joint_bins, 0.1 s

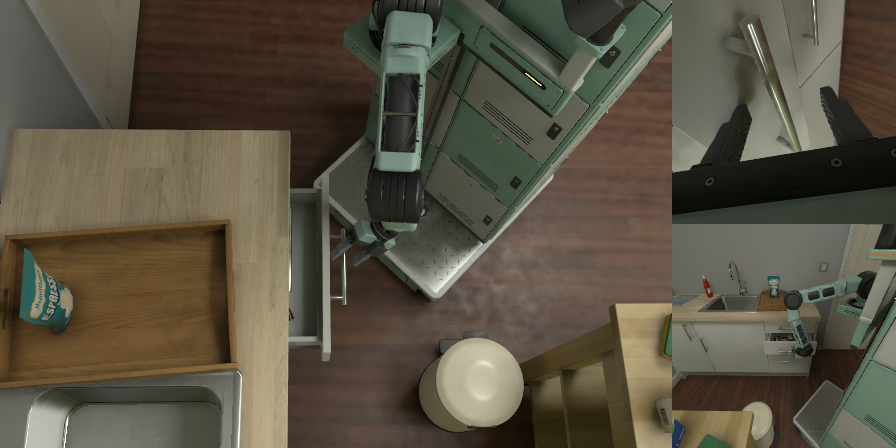R joints -39 97 11 107 49 -71 -55, 542 60 655, 70 -21 -68, -51 52 -68, 70. Torso joints 792. Camera 957 336 2313, -26 -20 -94, -70 72 4

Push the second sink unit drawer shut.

135 127 120 128 119 133 130 162 128
